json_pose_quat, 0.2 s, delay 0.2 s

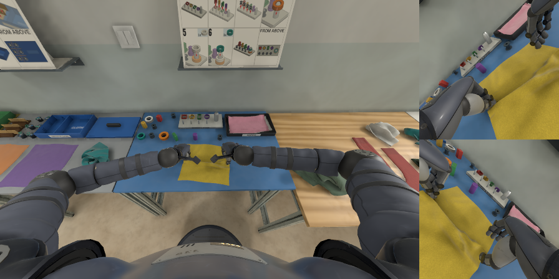R 488 -82 44, 2 2 -100, 98 19 3, 41, tips 15 19 125, 21 75 125, 4 75 125, -12 76 122, -28 77 110. L 492 115 26, 3 -3 -100, -99 16 -3, 0, tips 13 -51 123, 22 -50 126, 2 -48 125, -12 -46 121, -28 -49 109. Base. Head 0 52. Camera 125 0 658, 62 0 -79, 0 -100 0
{"right": {"position": [0.488, -0.082, 0.044], "rotation": [0.002, 0.638, 0.770, 0.016], "gripper": 0.041, "thumb": [0.015, 0.019, 0.125], "index": [0.021, 0.075, 0.125], "middle": [0.004, 0.075, 0.125], "ring": [-0.012, 0.076, 0.122], "little": [-0.028, 0.077, 0.110]}, "left": {"position": [0.492, 0.115, 0.026], "rotation": [0.002, -0.648, 0.761, -0.020], "gripper": 0.000, "thumb": [0.013, -0.051, 0.123], "index": [0.022, -0.050, 0.126], "middle": [0.002, -0.048, 0.125], "ring": [-0.012, -0.046, 0.121], "little": [-0.028, -0.049, 0.109]}, "base": [0.000, 0.000, 0.000], "head": [0.000, 0.907]}

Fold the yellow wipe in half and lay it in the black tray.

{"right": {"position": [0.484, -0.083, 0.045], "rotation": [-0.001, 0.637, 0.771, 0.016], "index": [0.021, 0.074, 0.125], "middle": [0.004, 0.076, 0.125]}, "left": {"position": [0.492, 0.115, 0.028], "thumb": [0.015, -0.045, 0.124], "index": [0.021, -0.049, 0.125], "middle": [0.004, -0.050, 0.126], "ring": [-0.012, -0.049, 0.121], "little": [-0.028, -0.051, 0.109]}, "base": [0.000, 0.000, -0.001], "head": [0.001, 0.907]}
